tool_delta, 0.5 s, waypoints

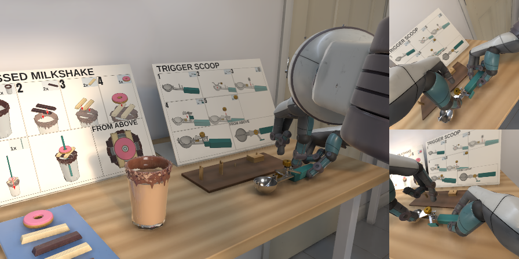R 302 377 901, -57 71 -41, -58 0 81, 9, tips 24 37 153, 24 78 155, 9 55 78. L 238 315 850, -2 100 4, 29 5 -96, 31, tips 22 -22 154, 22 -93 155, 9 -54 93. Camera 396, 1 29 96, 100 -2 0

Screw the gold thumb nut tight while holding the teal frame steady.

R494500507500499501491t499513497i501487496m500499501 L499499503500500500484t500488500i501510500m500500500
